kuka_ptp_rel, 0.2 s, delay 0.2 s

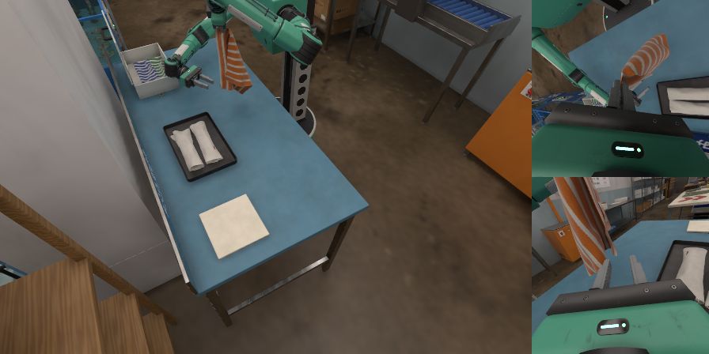R joints 66 -6 -63 56 -47 72 -79, 555 267 153, -56 82 -13, 83 56 0, 35. L joints 121 61 -86 95 140 -111 -158, 463 315 409, -23 -41 -88, 45 75 -48, 3. Torso joints 536. Base. Camera 865 1416 967, -28 -53 -80, -88 48 -1

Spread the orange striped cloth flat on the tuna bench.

R: PTP_REL {A1 -0.20, A2 -1.76, A3 -0.14, A4 -1.32, A5 0.24, A6 1.10, A7 -1.05}
R: GRIP(31.6)
L: GRIP(5.4)
